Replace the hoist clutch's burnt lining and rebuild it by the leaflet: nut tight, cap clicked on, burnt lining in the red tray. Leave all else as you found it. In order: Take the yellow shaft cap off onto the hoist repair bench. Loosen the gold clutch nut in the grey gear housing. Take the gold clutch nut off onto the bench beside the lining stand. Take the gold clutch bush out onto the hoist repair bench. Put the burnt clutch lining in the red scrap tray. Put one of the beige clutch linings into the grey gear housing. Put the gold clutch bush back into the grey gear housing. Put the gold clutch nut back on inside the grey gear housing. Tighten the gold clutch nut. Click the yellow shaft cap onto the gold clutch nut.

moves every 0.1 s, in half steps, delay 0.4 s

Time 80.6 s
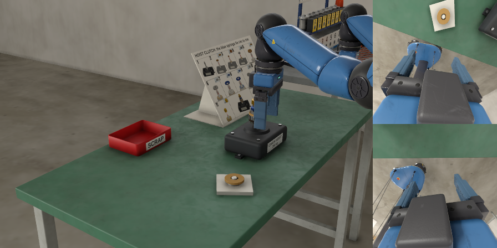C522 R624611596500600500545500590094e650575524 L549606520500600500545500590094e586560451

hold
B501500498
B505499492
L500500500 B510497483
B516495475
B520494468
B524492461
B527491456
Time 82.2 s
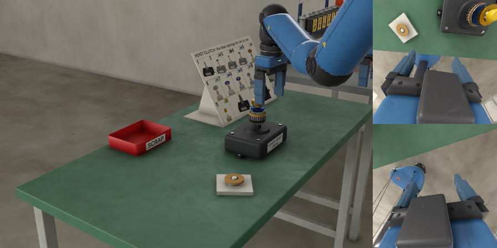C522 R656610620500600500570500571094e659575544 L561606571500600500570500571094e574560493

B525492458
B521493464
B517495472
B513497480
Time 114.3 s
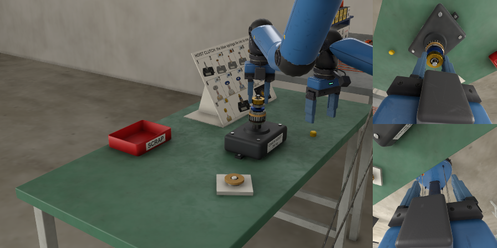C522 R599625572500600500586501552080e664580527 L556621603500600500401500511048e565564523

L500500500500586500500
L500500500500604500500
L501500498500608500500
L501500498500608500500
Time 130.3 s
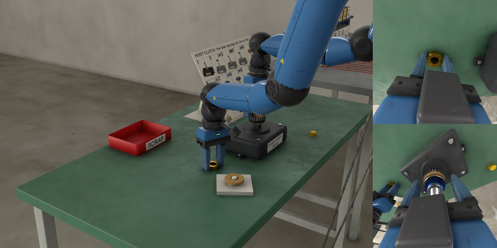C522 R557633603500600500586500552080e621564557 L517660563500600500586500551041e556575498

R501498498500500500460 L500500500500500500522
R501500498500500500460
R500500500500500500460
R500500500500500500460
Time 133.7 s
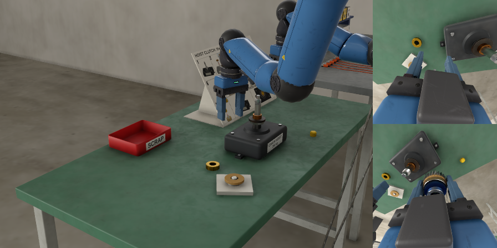C522 R583611611500600500586500552058e637572555 L535621581499600500586501551057e560573505

R544558513 L560478560
R523544506 L554494552
R508522501 L537510536
L519518519
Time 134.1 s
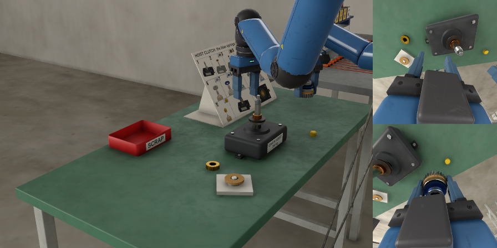C522 R603626617500600500586500552058e647575552 L549610596500600499586500551054e562568518

L506514506
R499496497
hold
hold
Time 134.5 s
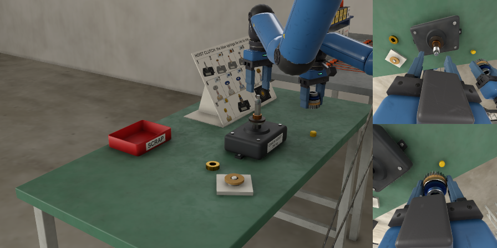C522 R605630618500600500586500552058e648576551 L556612603500600499586501551054e565564525

hold
hold
hold
L499500496
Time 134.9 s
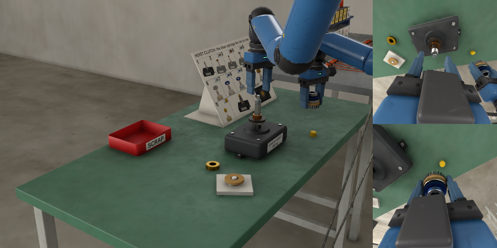C522 R604630617500600500586500552058e648576551 L556613603500600499586500551054e565564524

hold
hold
hold
L502520501
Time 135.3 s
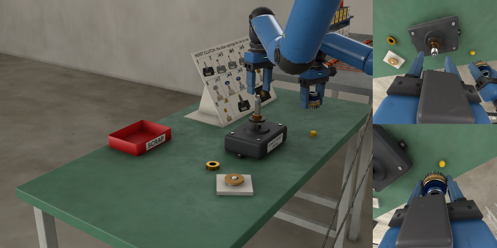C522 R604631617500600500586500552058e648576551 L556613603500600499586500551054e565564524

L500546500
L500564500
L500570500502500501500
L501564498
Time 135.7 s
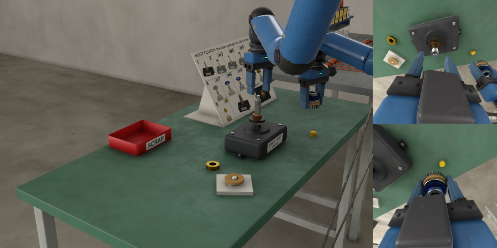C522 R604630617500600500586500552058e648576551 L556615603500600499586500551054e565564524

L501550498
L501534498
L501520498
L501510498
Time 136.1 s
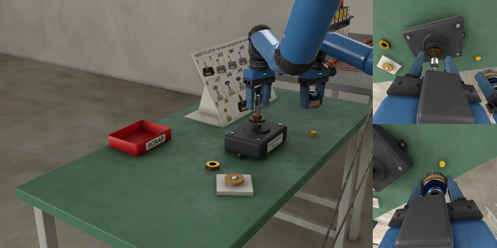C522 R604630617500600500586500552058e648576551 L556630603500600499586500551054e565564524

L500502500
hold
L501498498500500500460
L501498498500500500460
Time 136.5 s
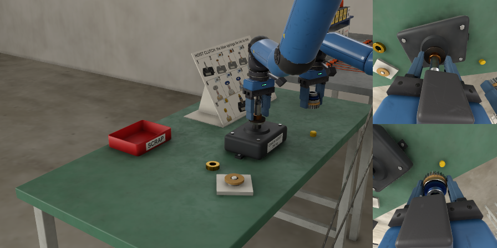C522 R604630617500600500586500552058e648576551 L557635603500600500586500551054e565564524

L501498498500500500460
hold
L501500498500500500460
L500500500500500500466
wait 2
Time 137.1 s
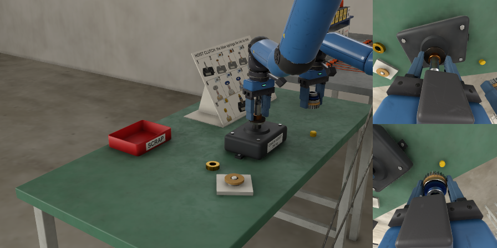C522 R604630617500600500586500552058e648576551 L557635603500600500586500551034e565564524

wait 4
L500476500
L500452500
L500438500
L500430500
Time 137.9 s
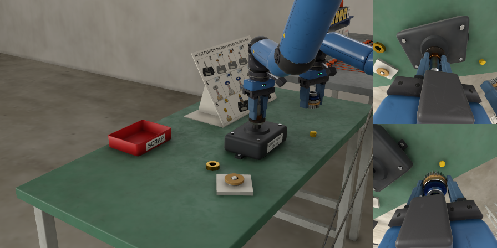C522 R604630617500600500586500552058e648576551 L557635603500600500586500551029e565564524

L500428500
L501434498
L502448488
L503466473
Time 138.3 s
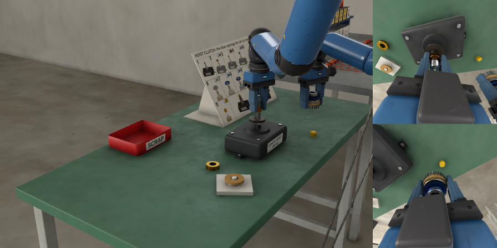C522 R604630617500600500586500552058e648576551 L557625603500600500586500551029e565565523

L507486448
L511506424
L513526411
L514544410
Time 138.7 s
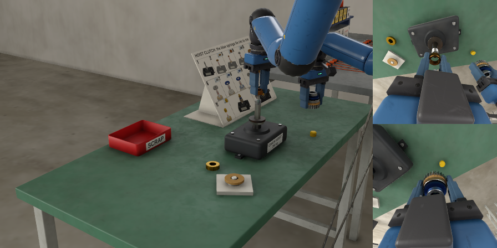C522 R604631618500600500586500552058e648576551 L557612601500600500586500551029e565566522

L514556416
L512564422
L510570427
L510576434
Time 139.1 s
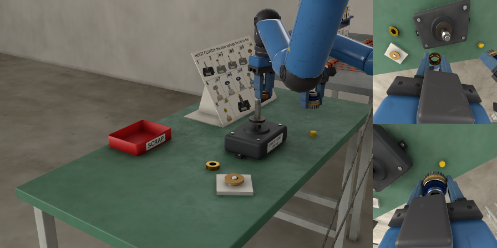C522 R604630617500600500586500552058e648576551 L559615585500600500586500551029e568574504

L510580438
L509582442
L506586449
L505584460
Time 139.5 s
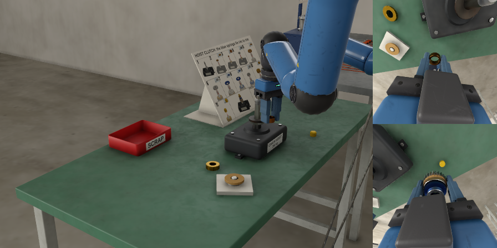C522 R604630617500600500586500552058e648576551 L562632566500600500586500551029e569579486

L505570474
L502552488
L499534496
L501520498500500500523
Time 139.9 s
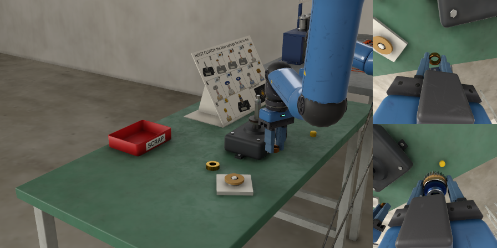C522 R604630617500600500586500552058e648576551 L563649555500600499586500551029e570580476

L501510498
hold
hold
hold
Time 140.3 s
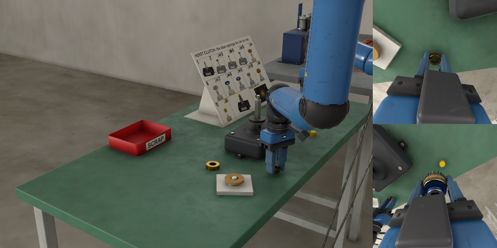C522 R604631618500600500586500552058e648576551 L564660553500600499586500551029e570580476

hold
hold
hold
L500476500
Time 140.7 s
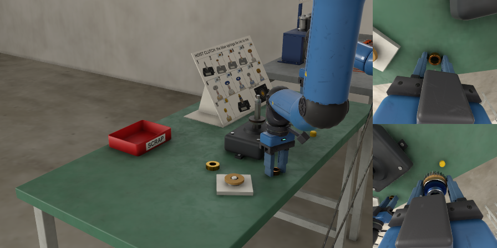C522 R604630617500600500586500552058e648576551 L564661553500600500586500551052e570580477

L499450502500500500505
L497430514
L496418530500500500509
L495414547
